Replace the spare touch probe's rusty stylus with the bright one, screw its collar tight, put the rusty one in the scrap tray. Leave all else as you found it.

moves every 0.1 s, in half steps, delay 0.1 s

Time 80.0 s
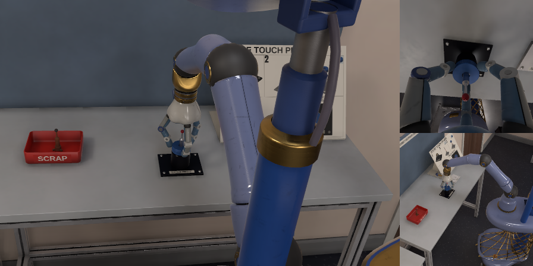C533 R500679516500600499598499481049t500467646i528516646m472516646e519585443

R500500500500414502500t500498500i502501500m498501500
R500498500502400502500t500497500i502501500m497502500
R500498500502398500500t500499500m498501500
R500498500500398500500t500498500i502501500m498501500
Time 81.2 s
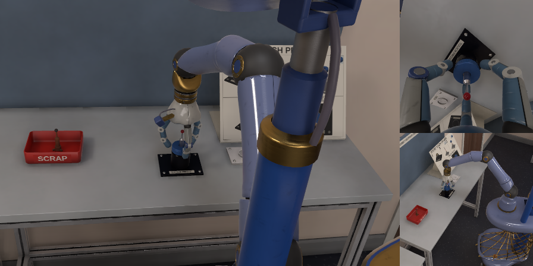C533 R500679516501600500454500589059t500462647i533519647m467519646e533586447

R500498500500398500500
R500500500500398500500
R500500500500398500500
R500500500500398500500e529512510
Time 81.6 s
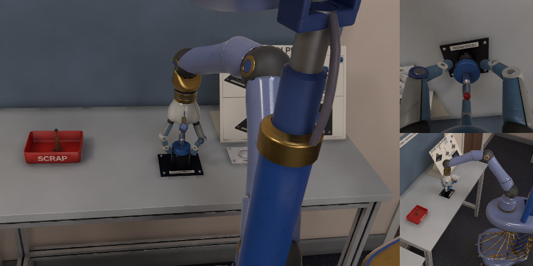C533 R501679516500600500405500531059t500462647i533519647m467519646e537588449

R500500500500398500500
R500500500500398500500
R500498500500398500500
R500500498500398500500
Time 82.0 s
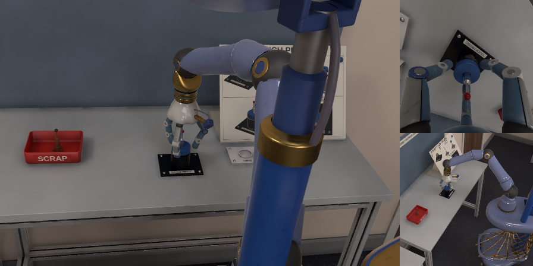C533 R500679516500600500410500457059t500462647i533519647m467519646e543590451

R500500500500398500500
R500500500500398500500
R500500500500404502500
R500500500500442502500
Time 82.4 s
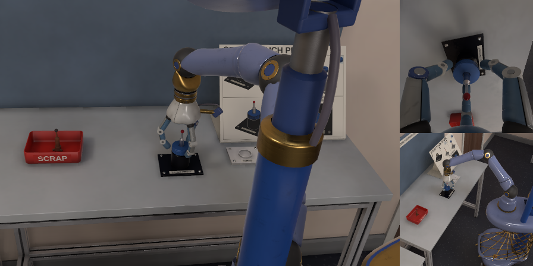C533 R500679516500600500463500407059t500462647i533519647m467519646e547593453

R500500500500478500500
hold
hold
R500498500500504500500t500504500i497498500m502499500
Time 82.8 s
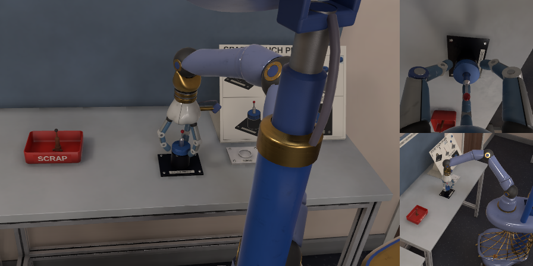C533 R500679516500600500473500404059t500462647i533519647m467519646e548594453

R500498500500506500500t500506500i495497500m504498500e504502501
R500500498500508500500t500506500
R502500500500518500500i496498500m504498500
R500500500500550500500t500504499i496498499m503498499
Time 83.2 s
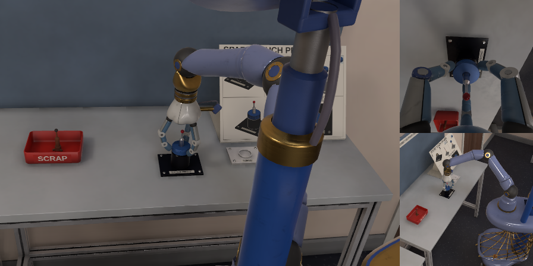C533 R500679516500600500465500406050t500467647i528516647m471517647e548594453

R500500500500584500500t500509497i490494496m510494497
R500500498500600500500t500514495i483491493m516490494
R500500500500602500500t500512496i485492494m514491495
R500500500500602500500t500510496i486493495m512492495
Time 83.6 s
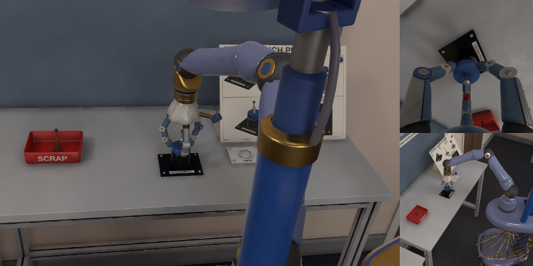C533 R500679516500600500413500450046t500469646i527515646m472517646e543590451

R500498500500602500500t500510497i487494496m511492496e480490492
R498498500498602500500t500509497
R500500500498602500500t500510497i486494495m512492496
R500500500500602500500
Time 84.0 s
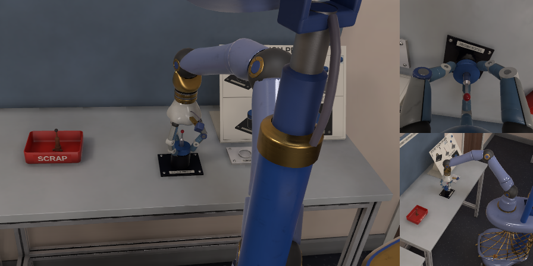C533 R500679516500600500403500526046t500469646i527515646m473516646e538588449

R500500500500602500500
R500500500498602500500
R500500500498604500500
R500500500500602498500
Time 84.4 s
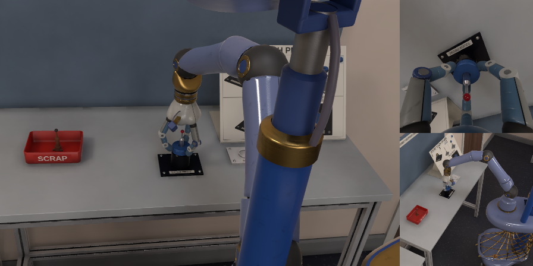C533 R500679516500600500457500590046t500469646i527515646m473516646e533586447

R500500500500602498500e483496496
R500500502500602500500
R502500502500602500500
R500500500500604500500
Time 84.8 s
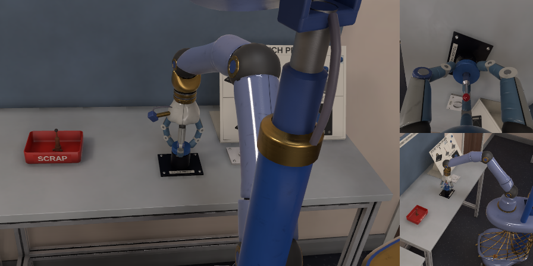C533 R500679516501600500522500597046t500469646i527515646m473516646e529586446

R500500500500604500500t500510497i487495496m511492496
R502500500500602500500
R502500500500602500500
R502500500500604500500
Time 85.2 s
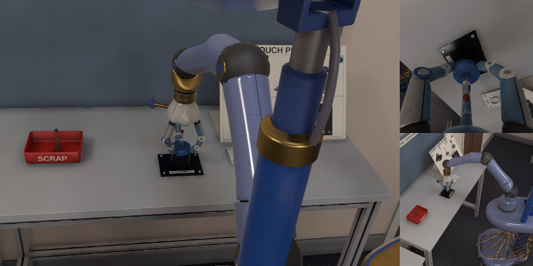C533 R500679516500600500585500553046t500469646i527515646m472516646e523585444

R502500500500602500500
R502500500500602500500
R500500500498594500500
R500500500500560500500t500509497i488496496m511494496
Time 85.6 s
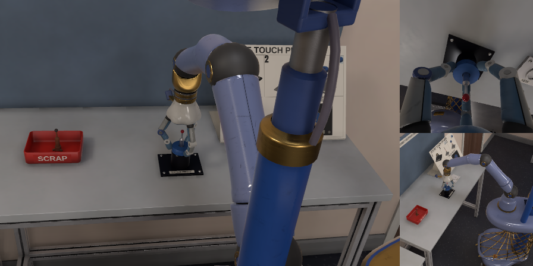C533 R500679516500600500598500481046t500469646i527515646m472516646e518585443

hold
R502500498500502500500
hold
Rt500507498i491496497m508495497
R500500500500498500500t500503499i497499499m503498499
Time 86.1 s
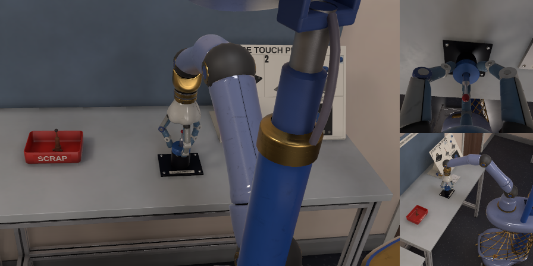C533 R500679516500600500596500472047t500469646i527515646m472516646e518585442

R500500500500496500500t500499500i500501500m499500500
R500500498500490500500i501501500m499501500
R500500498500478500500t500498500i502501500m499501500e513500501
R500500500500442500500t500498500i502501500m498502500
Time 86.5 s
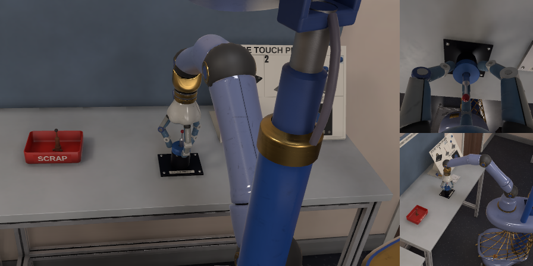C533 R500679516500600500598500481051t500467647i529517646m471517646e519585443

R502500500500408500500t500496500i503501500m497502500
R500498500500392500500m498501500
R500498500500392500500i502502500m498501500
R500500500500392502500t500499500i502501500
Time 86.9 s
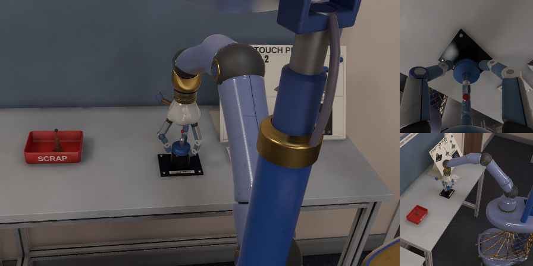C533 R500679516501600500585500553057t500463647i532518646m468518646e523585444

R500500500500390502500t500499500
R500500500502392500500
R500500500502392500500
R500498500500390500500e531504512
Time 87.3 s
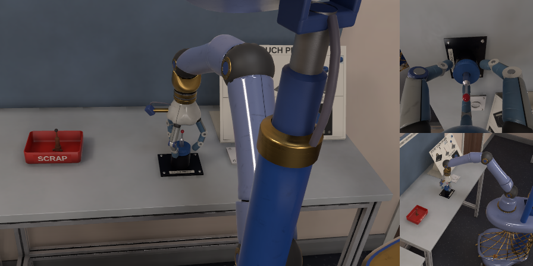C533 R500679516501600501519499598059t500462647i533518646m467519646e528585445

R500500500498392500500
R502500500500390500500
R500500500500390500500
R500498500500392500500
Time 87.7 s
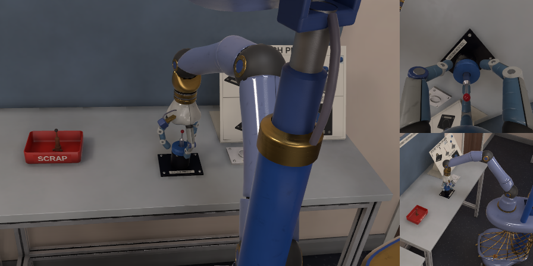C533 R500679516500600500441500581059t500462647i533518646m467519646e534587448

R500500500500390500500
R500500500500390500500
R500500500500390500500
R500500500500390500500e531514512
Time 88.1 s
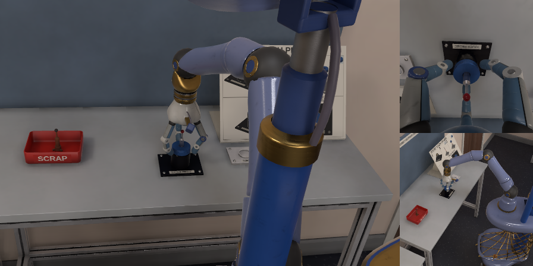C533 R500679516500600500401500511059t500462647i533519646m467519646e539589450

R500500500500392500500
R500498500500392502500
R500500500500390502500
R502500500500390500500
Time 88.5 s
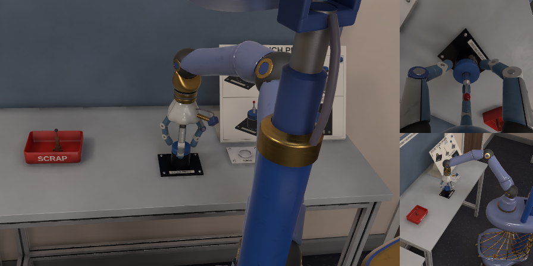C533 R500679516499600500424500435059t500462647i533519646m467519646e545592452

R500500500502390500500
R500498500502390500500
R500500498500390500500
R500500500500392500500e523524513
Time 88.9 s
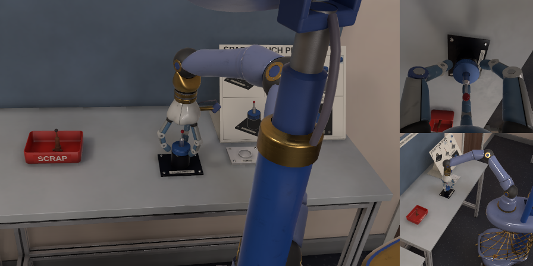C533 R500679516500600500496500400059t500462647i533519646m467519646e549595454

R500500500500398500500
R500500500500436500500
R500500500500478500500
hold
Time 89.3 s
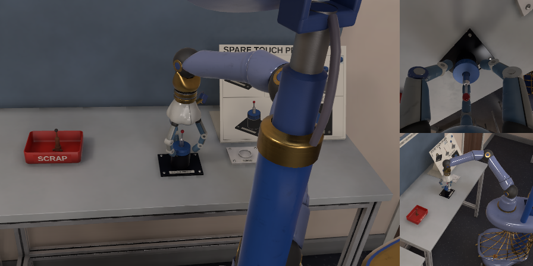C533 R500680516500600499544499410059t500462647i533519646m467519646e552598456

hold
R500500500500504500500t500503500i498499500m502499500
R500498500500506500500t500508500i493496500m506496500
R500498500500508500500t500511500i490495500m510494500
